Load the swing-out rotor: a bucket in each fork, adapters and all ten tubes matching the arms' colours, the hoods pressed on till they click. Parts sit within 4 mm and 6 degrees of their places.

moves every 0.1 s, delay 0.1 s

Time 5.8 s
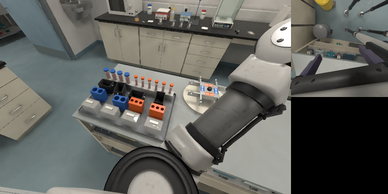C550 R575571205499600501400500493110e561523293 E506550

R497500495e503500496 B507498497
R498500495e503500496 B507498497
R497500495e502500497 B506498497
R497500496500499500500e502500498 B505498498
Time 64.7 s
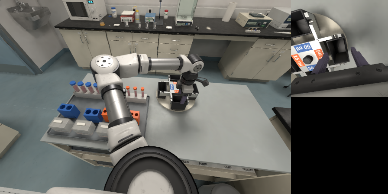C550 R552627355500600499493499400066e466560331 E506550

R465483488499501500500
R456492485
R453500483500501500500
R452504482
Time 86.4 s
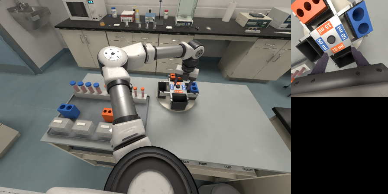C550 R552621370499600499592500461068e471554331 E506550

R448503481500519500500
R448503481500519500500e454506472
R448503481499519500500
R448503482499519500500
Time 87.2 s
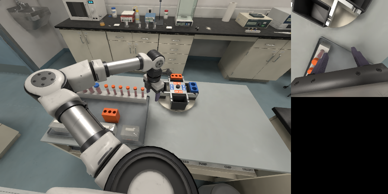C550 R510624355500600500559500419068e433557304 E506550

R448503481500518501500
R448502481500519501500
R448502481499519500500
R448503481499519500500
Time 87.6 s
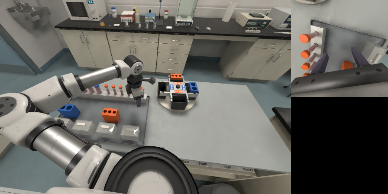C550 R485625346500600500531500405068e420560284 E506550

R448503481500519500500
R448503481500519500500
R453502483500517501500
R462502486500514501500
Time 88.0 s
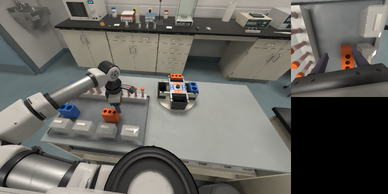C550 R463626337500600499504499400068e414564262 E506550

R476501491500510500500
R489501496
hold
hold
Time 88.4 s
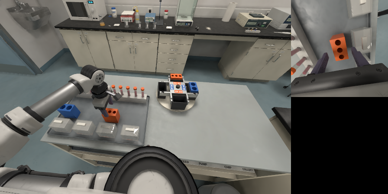C549 R452626333501600500489500401068e413565252 E506550

hold
R500508500499500501500
R500516500
R500518500
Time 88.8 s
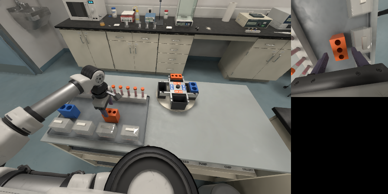C549 R452628333500600499489499401068e413565253 E506550

R500515500
R500508499
hold
R500500500
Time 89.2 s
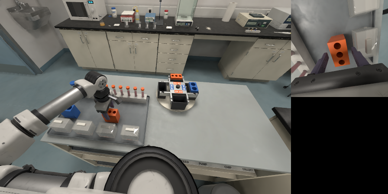C550 R452634333500600499489499401068e412568253 E506550

R500500501500500500460
R500500500500500500460
R500500500500500500460
hold
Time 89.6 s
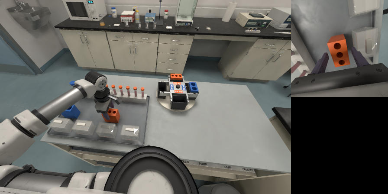C550 R452634333500600499489499401060e412568253 E506550

R500500500500500500460
R500500500500500500490
R500500500500500500490
R500500500500500500490
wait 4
R501486500
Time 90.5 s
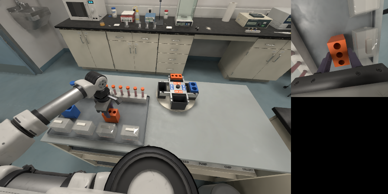C550 R452634333500600499489499401046e412568253 E506550

R503472501e501489500
R507465502e502486504
R514467503
R527471506
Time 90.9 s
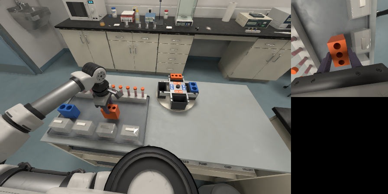C550 R453624334499600499489499401046e413564254 E506550

R540476509500499500500
R549485512
R553492513
R555495513
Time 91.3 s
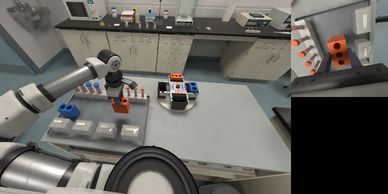C550 R471614338499600499490499401046e415557265 E506550

R555495512
R555495512500499499500
R555495513
R555495513
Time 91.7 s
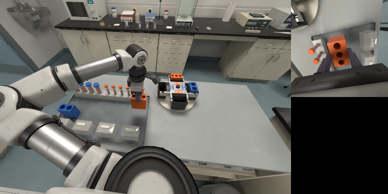C550 R495612343499600499491499400046e423553286 E506550

R555495512
R555495512501499500500
R555494512
R555494512500499499500
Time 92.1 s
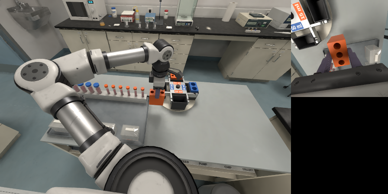C550 R518610349499600499492499400046e437549305 E506550

R555495512
R554495512
R552496512
R541502509501499500500
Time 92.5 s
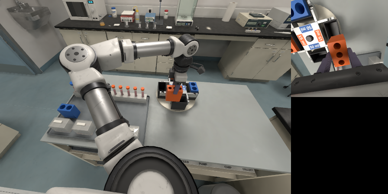C550 R541608354499600498492498400046e455547321 E506550

R527507506
R513506503
hold
hold
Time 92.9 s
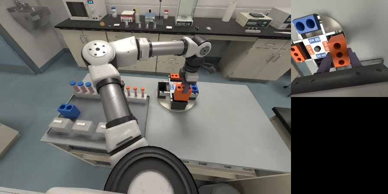C550 R552610356499600499493499400046e467547327 E506550

hold
R499504500
R498509500
R498511500
R499513500
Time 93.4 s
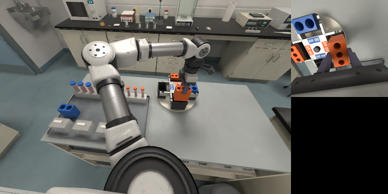C550 R551612356499600499493499400046e466548327 E506550

R500519499
R500525499
R500528500
R500527500
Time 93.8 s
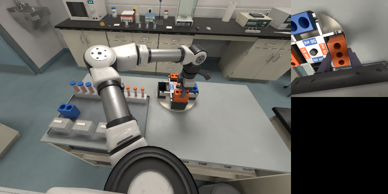C550 R551619356499600499493499400046e466552329 E506550

R500522500
R500516500
R500508500
hold
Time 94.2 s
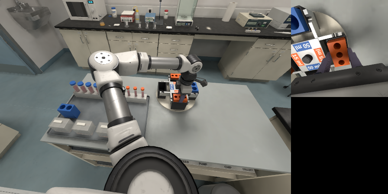C550 R551630356499600499493499400046e466557330 E506550

hold
R499501500500500500512
hold
hold
hold
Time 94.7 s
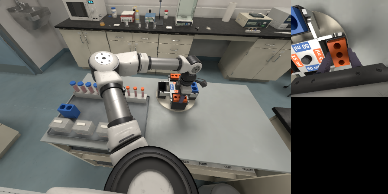C550 R551631356499600499493499400048e466557330 E506550

hold
hold
R500493500
R498480500
R493471500500500500510
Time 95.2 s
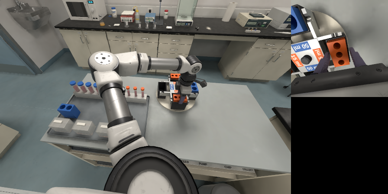C550 R551630356499600499493499400058e466557330 E506550

R485469499
R473475497
R459484496
R450493495
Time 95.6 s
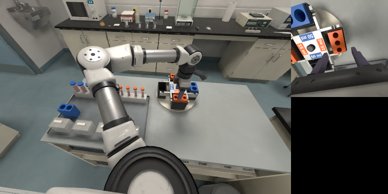C550 R544618355499600499493499400068e460551325 E506550

R446500495
R445504495
R446504496
R446504495500501501500
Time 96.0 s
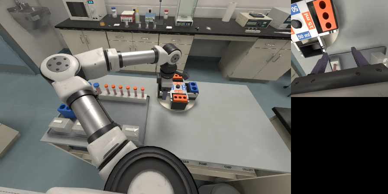C550 R522617353500600499493499400068e442551312 E506550

R445504495
R445504495
R445504495
R445504495499501500500
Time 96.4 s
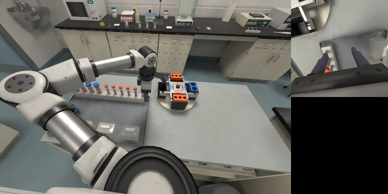C550 R499618351500600500492500400068e428553296 E506550

R445504495
R446504495
R446504494
R445504495
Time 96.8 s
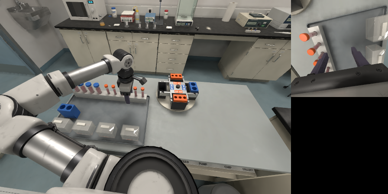C550 R476620349500600499491499400068e420556279 E506550

R445504495500501501500
R445504495
R446504494
R446504494
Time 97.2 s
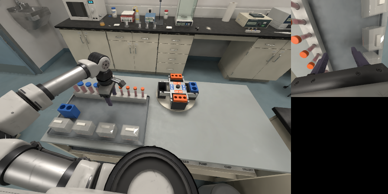C550 R452622347500600499490499400068e415559265 E506550

R445504495
R445504495
R446503495
R446503494501501501500
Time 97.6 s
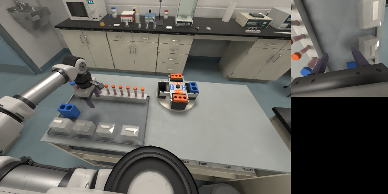C550 R429624345500600499490499400068e414561256 E506550

R446504494
R445504494
R446504495
R452503496
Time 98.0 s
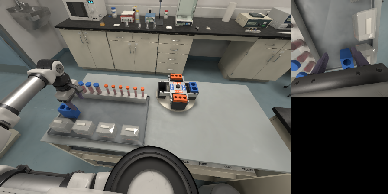C550 R406625342500600500489500401068e413564252 E506550

R461502497500501500500
R475502498
R489501499
hold
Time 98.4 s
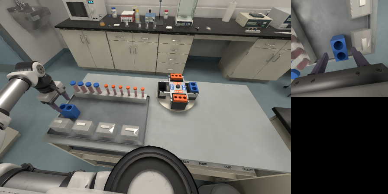C550 R389626341501600499488499401068e413566254 E506550

R500500500
hold
R500505500
R500512501499499501500
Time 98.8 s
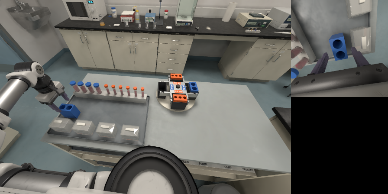C550 R388626341500600500488500401068e413566254 E506550

R501517501
R501517501500500500500
R500512500
hold
